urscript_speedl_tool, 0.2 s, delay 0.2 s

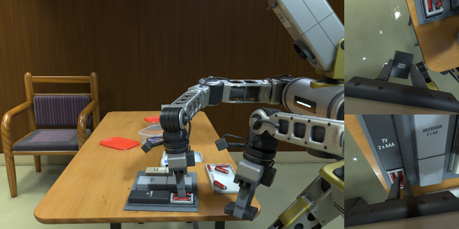R 26 405 781, 11 99 -1, 5 1 100, 9. L 162 374 642, -20 98 2, 51 9 86, 45. Base. Camera 438, 0 23 97, 100 0 0

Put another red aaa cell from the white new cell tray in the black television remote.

speedl(in_tool([-0.003, 0.000, 0.009, 0.01, 0.11, 0.00]), a=5) # right
rq_move(239) # right
speedl(in_tool([0.000, 0.000, 0.000, 0.00, 0.00, 0.00]), a=5) # left
rq_move(174) # left
set_base([0.000, 0.000, 0.00])
